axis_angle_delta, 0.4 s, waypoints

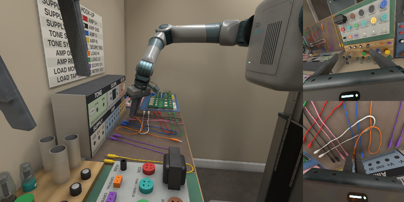R 614 -191 53, 25 -18 -95, 58 81 0, 10. L 616 384 314, 3 -33 -94, 9 94 -33, 128. Base. Camera 463 610 367, 6 -96 -28, -100 -8 3

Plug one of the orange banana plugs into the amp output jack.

right position: 2.5 -2.0 0.2; rotation: -0.01 -0.02 1.00 21.4; gripper: 0.0
left position: 0.0 0.0 0.0
base: 0.0 0.0 0.0
